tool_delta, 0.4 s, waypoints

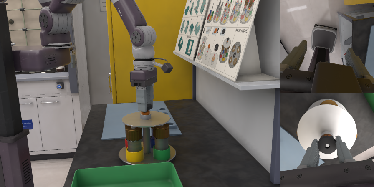R 6 264 934, -1 100 0, -45 0 -89, 40. L -428 211 1627, 0 100 0, 96 0 -29, 94. Base. Camera 442, -1 23 97, 100 4 0

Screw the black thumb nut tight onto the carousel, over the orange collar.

R501500500500500500515 L500500500 B500500500
